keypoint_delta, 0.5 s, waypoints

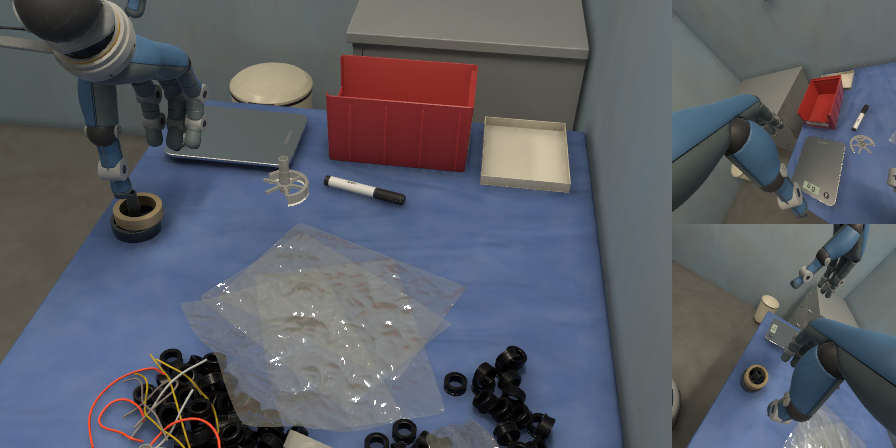R -268 586 912, 0 100 0, 26 0 96, 96, tips 26 14 198, 37 136 199, 7 135 199, -22 136 194. L -226 464 1189, 0 100 0, -82 0 -57, 154, tips 26 17 196, 37 -167 198, 7 -168 200, -22 -169 194. Camera 1490, 0 61 79, 100 1 0

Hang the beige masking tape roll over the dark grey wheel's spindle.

done
